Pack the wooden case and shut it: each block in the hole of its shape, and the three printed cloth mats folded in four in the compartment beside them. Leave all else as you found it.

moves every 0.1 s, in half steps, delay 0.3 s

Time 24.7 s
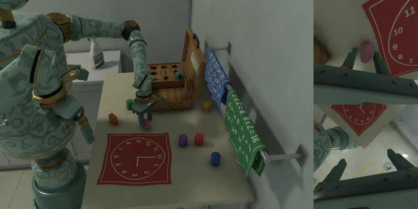C537 R443617377509599515586500449110e394579313 L483695475500600500440500420039e467612539

L498500501500500500494
hold
L498500501500500500494
hold
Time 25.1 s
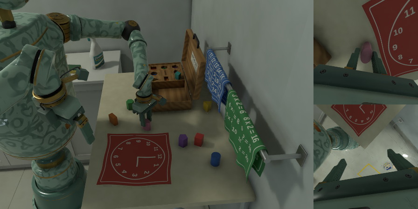C537 R443617377509599515586500449110e394579313 L483695475500600500440500420028e467612539

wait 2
L500492500
L500484500
L501470504
L502458513
L506446523
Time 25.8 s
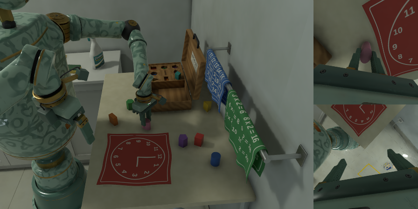C537 R443617377509599515586500449110e394579313 L483694475500600500440500420027e467612539

L509438530
L514438541501502502500
L518442551501504502500
L520454559500508500500
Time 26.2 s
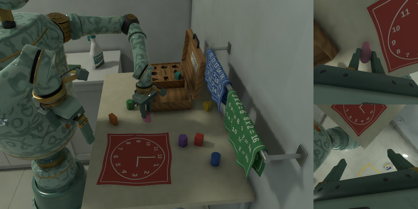C537 R443617377509598515586500449110e394579313 L484684478501600500441500420027e466607543

L522468565500512500500
L525482573500514500500
L528492578500518500500
L526498579500522500500
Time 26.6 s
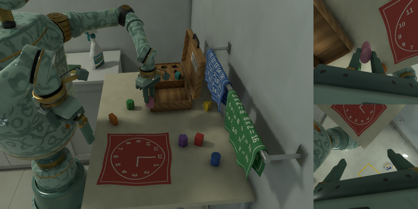C537 R443617377509598515586500449110e394579313 L488673490500600500437500422027e461599553

L528498581502522499500
L528500581502522499500
L529500580500522500500
L529498580500522500500
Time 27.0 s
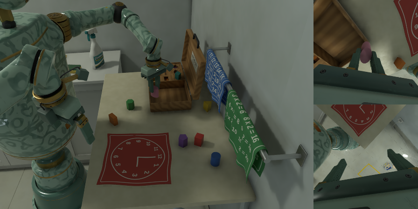C537 R443617377509598515586500449110e394579313 L493671507500600499426499432027e453599562

L528500581502520499500e477494519
L528500581502522499500e482492515
L526498579502522499500
L528498581500522500500
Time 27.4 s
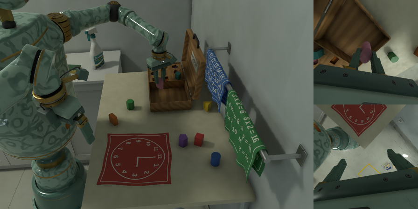C537 R443617377509598515586500449110e394579313 L499671525499600500416499446027e446599568

L529498580499522498500
L528500581500522497500
L526500579502522499500
L528498578502522499500
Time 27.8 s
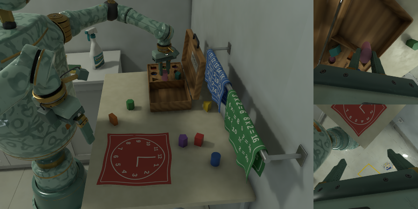C537 R443617377509598515586500449110e394579313 L505671543499600499408499460027e442598571

L528500578502522499500
L528500578500522497500
L528502575500520497500
L532506563502516499500
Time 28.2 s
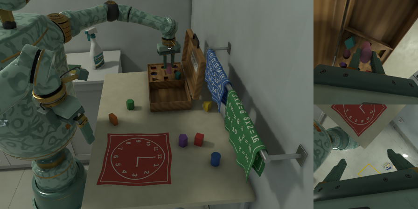C537 R443617377509598515586500449110e394579313 L511671561500600500403500476027e442599571

L533514547502514499500
L531524530502510499500
L526532516
L516532506
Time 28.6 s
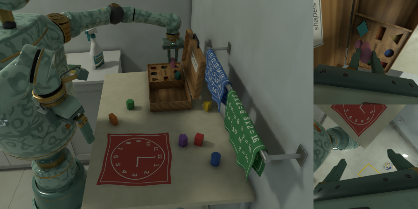C537 R443617377509598515586500449110e394579313 L517672576500600499401500490027e447602568

L509530499
L504522499
L502514499
hold
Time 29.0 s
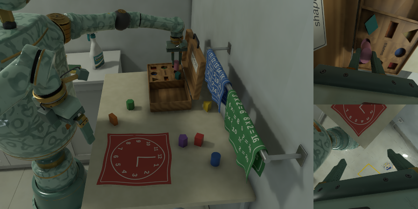C537 R443617377509599515586500449110e394579313 L522679580500600500400500493027e455607560

L499500498
hold
hold
L499500498
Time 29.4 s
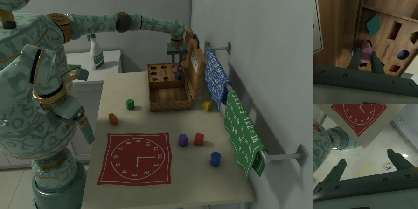C537 R443617377509599515586500449110e394579313 L523681580500600500400500493027e456609558

L499502498
L497504500
L496506498
L496508498498502501500
L499510498
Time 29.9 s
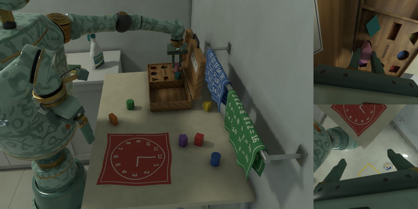C537 R443617377509599515586500449110e394579313 L522682580500600500400500493027e456609558

L500512500500500500500
L499512498
L499512498
L499512498
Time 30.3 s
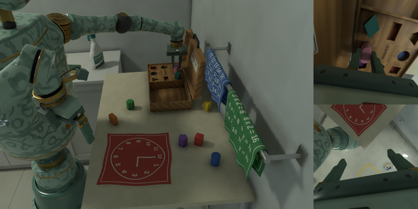C537 R443617377509599515586500449110e394579313 L522684579500600499400500494027e456610557

L500508500e506502488
L500506500e506500488
hold
hold
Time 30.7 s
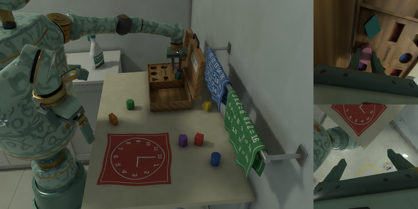C537 R443617377509599515586500449110e394579313 L522687579500600500400500494027e457611556

hold
L499506498500500500510
hold
hold
